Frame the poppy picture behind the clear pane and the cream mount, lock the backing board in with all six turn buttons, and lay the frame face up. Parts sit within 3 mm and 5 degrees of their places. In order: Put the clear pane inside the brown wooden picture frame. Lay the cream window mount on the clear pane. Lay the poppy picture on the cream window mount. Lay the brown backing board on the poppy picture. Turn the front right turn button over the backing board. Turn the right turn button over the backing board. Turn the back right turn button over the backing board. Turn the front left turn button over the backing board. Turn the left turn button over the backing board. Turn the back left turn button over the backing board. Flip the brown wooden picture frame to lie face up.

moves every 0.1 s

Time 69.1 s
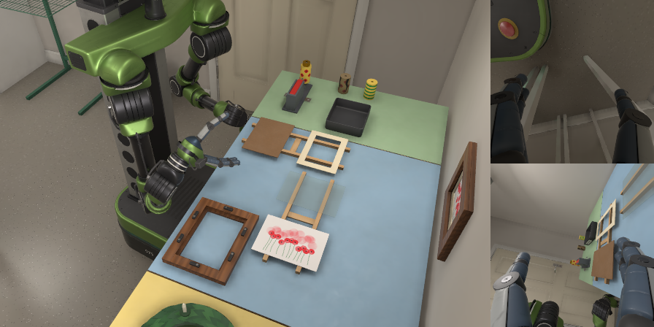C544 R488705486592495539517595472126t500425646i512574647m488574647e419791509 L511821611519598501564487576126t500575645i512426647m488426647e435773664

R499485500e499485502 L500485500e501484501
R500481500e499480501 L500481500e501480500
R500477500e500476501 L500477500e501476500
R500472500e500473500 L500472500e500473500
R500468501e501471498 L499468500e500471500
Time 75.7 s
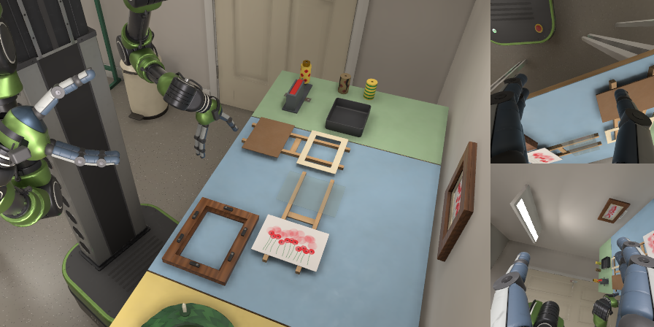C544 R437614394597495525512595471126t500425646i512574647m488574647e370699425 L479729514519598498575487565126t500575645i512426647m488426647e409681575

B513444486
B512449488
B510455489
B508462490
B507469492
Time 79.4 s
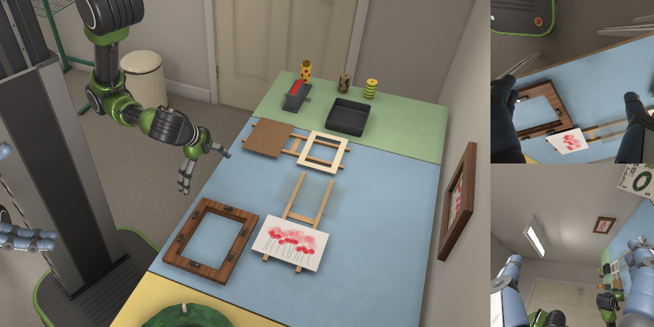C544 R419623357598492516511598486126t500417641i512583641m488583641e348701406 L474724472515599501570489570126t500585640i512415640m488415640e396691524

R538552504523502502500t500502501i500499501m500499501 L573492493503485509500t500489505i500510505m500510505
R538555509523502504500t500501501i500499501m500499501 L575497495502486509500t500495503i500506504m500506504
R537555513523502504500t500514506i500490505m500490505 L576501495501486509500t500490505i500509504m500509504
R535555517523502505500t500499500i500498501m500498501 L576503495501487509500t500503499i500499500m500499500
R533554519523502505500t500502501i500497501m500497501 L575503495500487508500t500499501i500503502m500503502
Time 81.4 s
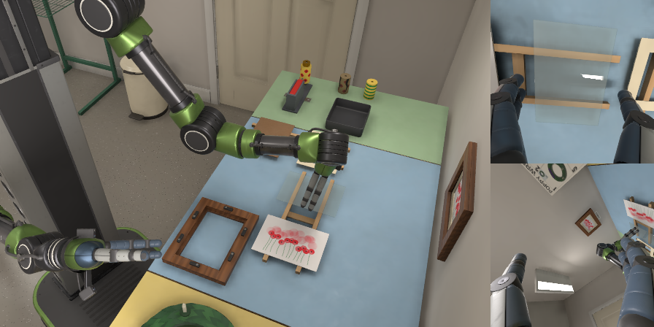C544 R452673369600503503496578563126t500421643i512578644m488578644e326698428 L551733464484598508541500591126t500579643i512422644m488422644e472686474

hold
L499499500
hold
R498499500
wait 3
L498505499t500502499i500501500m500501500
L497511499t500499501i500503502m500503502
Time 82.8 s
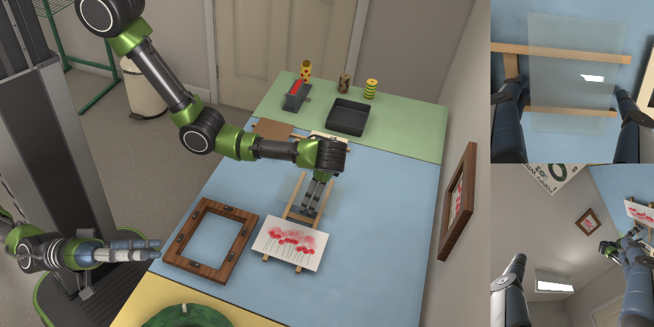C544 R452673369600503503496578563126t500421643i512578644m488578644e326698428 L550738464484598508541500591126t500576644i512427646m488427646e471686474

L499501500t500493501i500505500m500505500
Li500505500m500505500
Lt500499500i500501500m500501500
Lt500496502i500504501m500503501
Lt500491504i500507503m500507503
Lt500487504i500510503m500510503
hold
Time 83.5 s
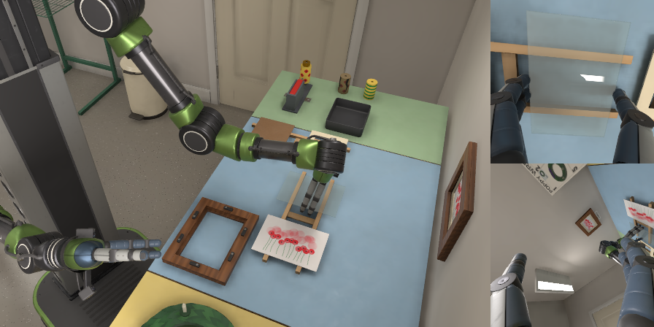C544 R452673369600503503496578563126t500421643i512578644m488578644e326698428 L550739464484598508541499591123t500572646i512431647m488431647e471686474

Lt500487503i500510502m500510502
Lt500488503
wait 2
R502504501504501502500 L498487500
R505509501508501504500 L496476499499501500500
R510515501513502506500 L486470493498507500500
R513518501517501508500 L475471486497514499500
R515520502520501510500 L465479480496520499500
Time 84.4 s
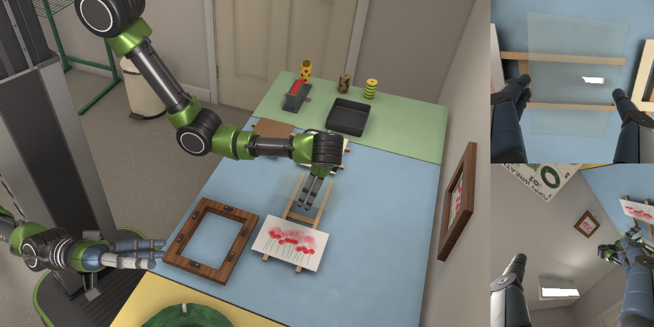C544 R455677369600508502493569572126t500421643i512578644m488578644e326698426 L547732462485599507547501588122t500571646i512432647m488432647e468688474

R514520501521500511500 L460487478496523498500
R514518501521499511500 L457493477496525498500
R513516501521498511500 L456495476496525498500
R512513501521496511500 L457496476495525498500
R511512500522495511500 L457496476495525498500
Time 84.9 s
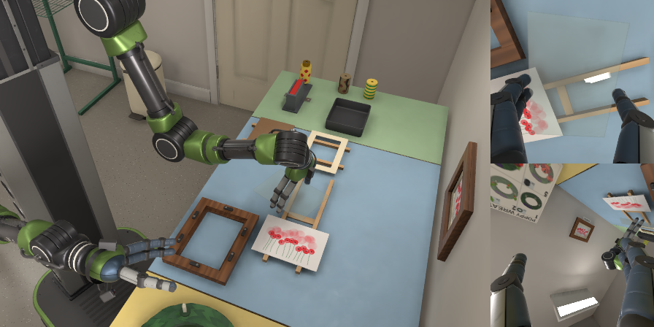C544 R461684369598520507484544588126t500421643i512578644m488578644e330699423 L531728453490599505573504568122t500571646i512432647m488432647e450696478

R510510499522493511500 L457496476495525498500
R508509498521492510500 L456496476495525498500
R507508497521492510500 L457496476495525498500
R505508497520491510500 L457496477495525499500
R504509496520491510500 L457496477495525499500
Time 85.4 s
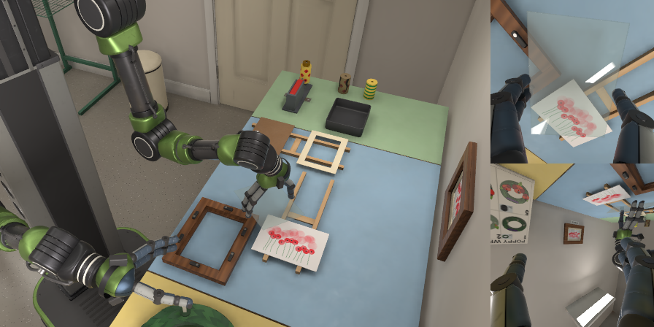C544 R464688368593528524471513595126t500421643i512578644m488578644e340701418 L514727443494600502592505538122t500571646i512432647m488432647e435700484

R504509496520490509500 L457496477495525498500
R503509496521490509500 L457496477495525498500
R503508495521489508500 L457496476495526498500
R502509496520489508500 L457496476495525498500
R502508496520489508500 L457497476495525498500
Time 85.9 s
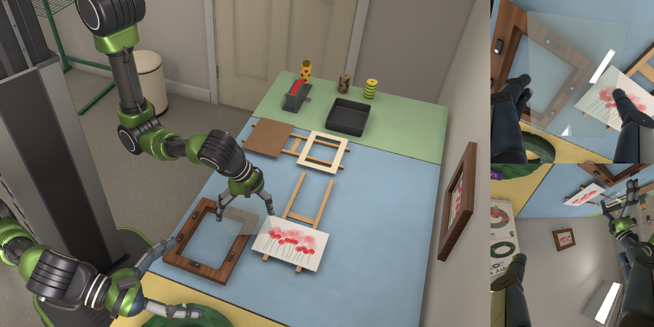C544 R466692367585528545458482589126t500421643i512578644m488578644e349701411 L497725434497600497600503504122t500571646i512432647m488432647e424701492

R501508496520489508500 L457496477495525498500
R501507497520489508500 L457496477495525499500
R501506497520488508500 L458496477495525499500
R501504498520488509500 L461498479496523499500
R500503498519488508500 L470505485498518498500
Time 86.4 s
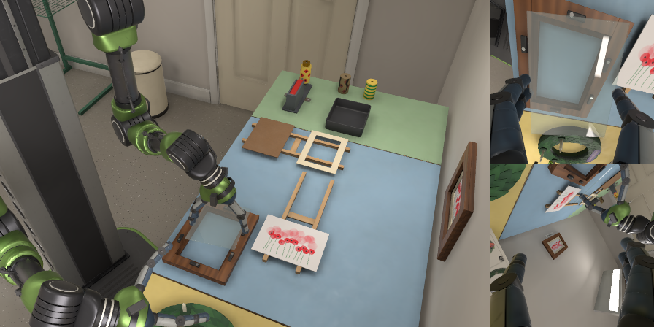C544 R466695366575521563450456575126t500421643i512578644m488578644e358699401 L481724426497600493596500473122t500571646i512432647m488432647e418701500

R500501498518489508500 L481511493500512498500
R499500499515491506500 L490511498501507499500
R500499500512493505500 L495507501
hold
R499499500
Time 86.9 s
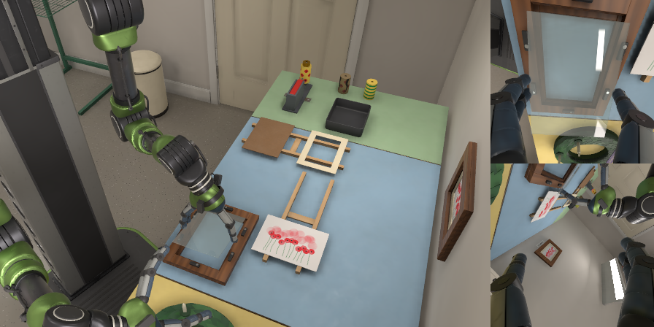C544 R466696365564511576446437556126t500421643i512578644m488578644e364697394 L475727423498600493591499459122t500571646i512432647m488432647e416700504

R499499500
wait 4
R500500501
L500500501
hold
R500500501
hold
hold
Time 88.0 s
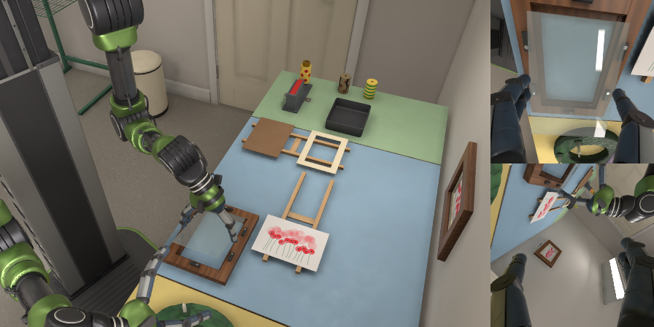C544 R466696365563511577446436554126t500421643i512578644m488578644e364697394 L475728423498600493591499459122t500571646i512432647m488432647e416700504

L500505503502500499500
L501510505504500498500
L501514506505500498500
L501513505
L501511504502500499500
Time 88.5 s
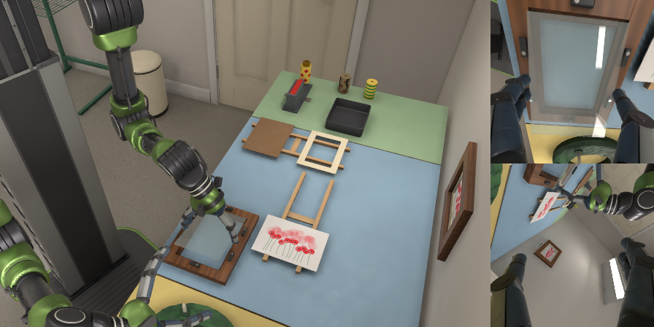C544 R466696365563511577446436554126t500421643i512578644m488578644e364697394 L475731425500600497591499459122t500571646i512432647m488432647e416700504

L501510503t500491503i500507502m500507502
L500507503t500497501i500502501m500502501
L500505502t500501500i500499500m500499500
Lt500502500i500498500m500498500
Lt500503500i500497500m500497500
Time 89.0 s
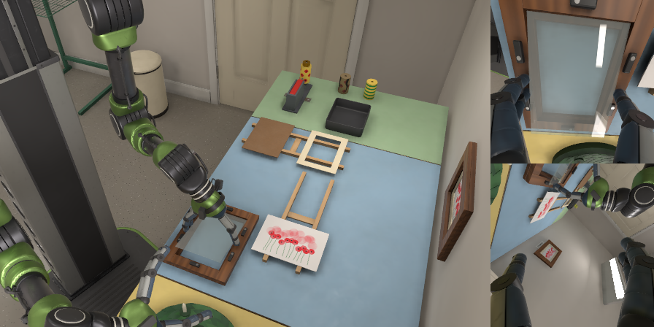C544 R466696365563511577446436554126t500421643i512578644m488578644e364697394 L476735426500600498591499459126t500573645i512430646m488430646e415700505

Lt500504499i500496500m500496500
Li500495499m500495499
hold
hold
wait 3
L500487500
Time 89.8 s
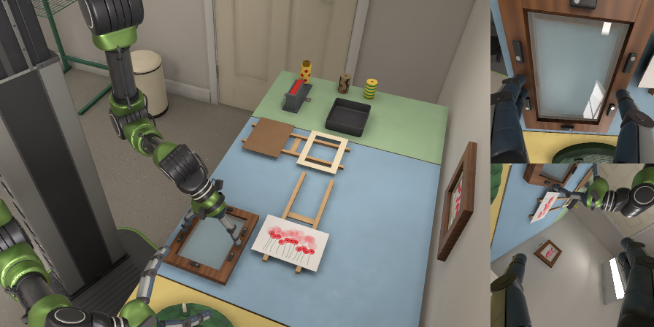C544 R466696365563511577446436554126t500421643i512578644m488578644e364697394 L476735426500600498591499459126t500577644i512424646m488424646e415700505

L501476499499498501500t500502499i500498499m500498499
L504473495495493502500
L508479491491487504500m500498499
L511486489488483506500
L512490487486481507500
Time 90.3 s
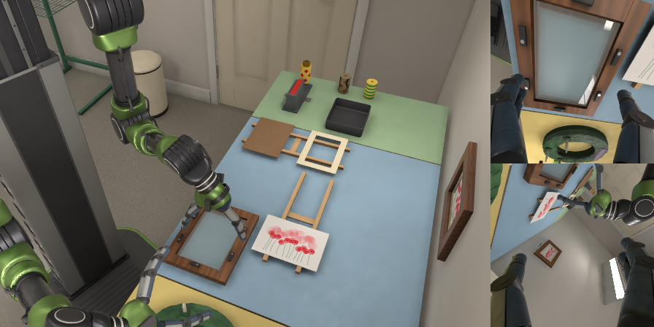C544 R466696365563511577446436554126t500421643i512578644m488578644e364697394 L478727423497599490595500470126t500579643i512423645m488422645e417700501

L512492487485480507500
L512493486485479507500
L513492486485479507500
L514492487485479507500
L514493488485480507500
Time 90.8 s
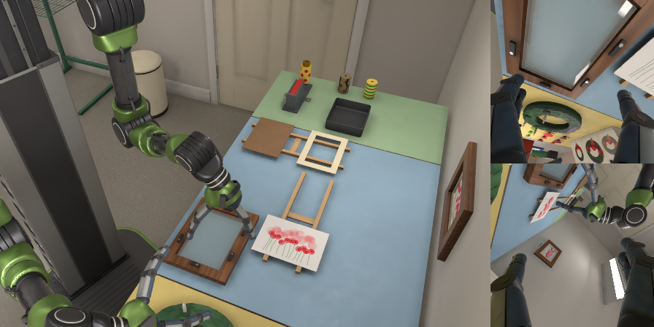C544 R466696365563511577446436554126t500421643i512578644m488578644e364697394 L484724416492594467600508500126t500579643i512422645m488422645e419701498

L515493488486480506500
L516492489486480506500
L517491490486479506500
L518491491485479506500
L519491492485479506500
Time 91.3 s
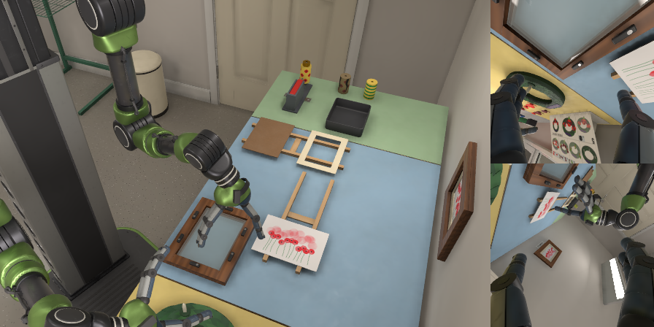C544 R466696365563511577446436554126t500421643i512578644m488578644e364697394 L490720411496585447595520525126t500579643i512422645m488422645e421701495

L521491493485480506500
L522490494485480506500
L523490495485480506500
L523489496485479506500
L524489497486479506500
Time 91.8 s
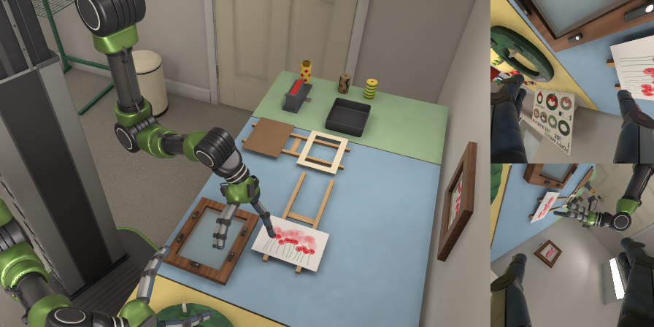C544 R466696365563511577446436554126t500421643i512578644m488578644e364697394 L499717408505574433584534543126t500579643i512422645m488422645e422701493

L525489498486479506500
L525489499486479506500
L526490500485479506500
L526490502485479506500
L526490504485479506500
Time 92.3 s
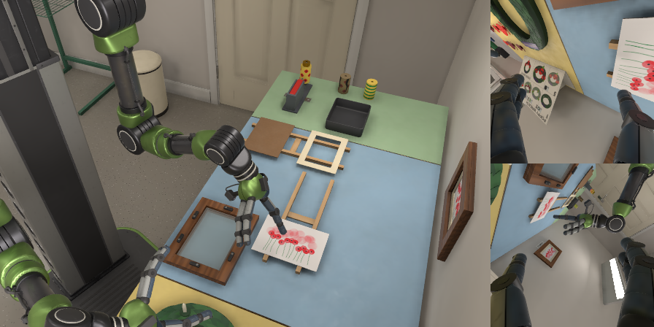C544 R466696365563511577446436554126t500421643i512578644m488578644e364697394 L510712407522559422563552557126t500579643i512422645m488422645e424701491

L526490505485479506500
L527490506485479505500
L527490508486479505500
L528490510486479505500
L528490511486479506500
